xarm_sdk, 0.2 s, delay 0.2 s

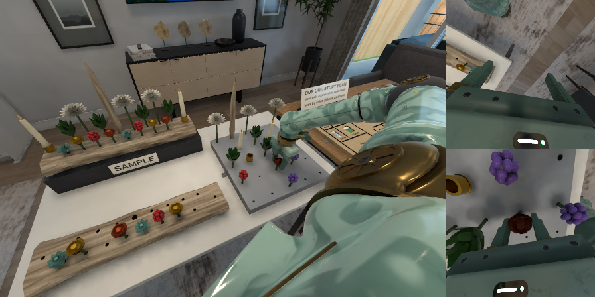R 297 -559 50, 0 0 -100, -94 33 0, 43. L 326 424 309, 0 0 -100, 0 100 0, 110. Base. Head -43 44. Camera 106 -56 606, 52 -49 -70, -68 -73 0
right.set_servo_cartesian([297.2, -558.5, 50.0, 179.8, 0.1, -109.4])
right.set_gripper_position(331)
left.set_servo_cartesian([326.0, 423.7, 309.1, -179.9, -0.1, -180.0])
left.set_gripper_position(850)
base.move(0.0, 0.0, 0.0)
head.move(-43.2, 44.3)

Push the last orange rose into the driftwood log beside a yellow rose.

right.set_servo_cartesian([297.4, -558.4, 60.9, 179.8, 0.1, -109.3])
right.set_gripper_position(300)
left.set_servo_cartesian([326.1, 423.7, 309.0, -179.9, -0.1, -180.0])
head.move(-43.1, 44.3)
